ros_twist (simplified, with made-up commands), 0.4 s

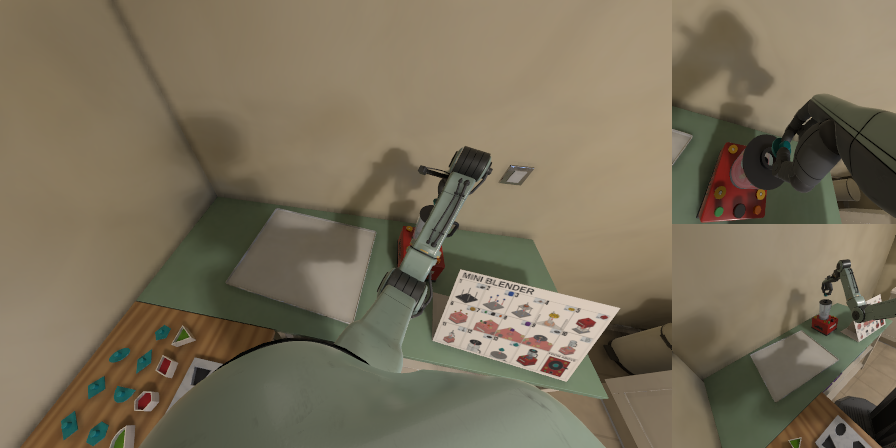R 419 -620 356, -1 0 -100, 51 -86 0, 2, tips 22 40 128, 25 69 130, 8 54 76, -14 51 67. Base. Head -29 49. Camera 98 -38 893, 57 -31 -76, -48 -88 0

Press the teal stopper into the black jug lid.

twist: {linear: {x: -0.009, y: -0.018, z: -0.035}, angular: {x: 0.00, y: 0.00, z: 0.00}}
gripper: {position: 0.000}
thumb: {thumb_x: 0.000, thumb_y: 0.000, thumb_z: 0.000}
index: {index_x: 0.000, index_y: 0.000, index_z: 0.000}
middle: {middle_x: 0.000, middle_y: 0.000, middle_z: 0.000}
ring: {ring_x: 0.000, ring_y: 0.000, ring_z: 0.000}
cmd_vel: {linear: {x: 0.000, y: 0.000}, angular: {z: 0.000}}
head: {pan: 0.00, tilt: 0.00}
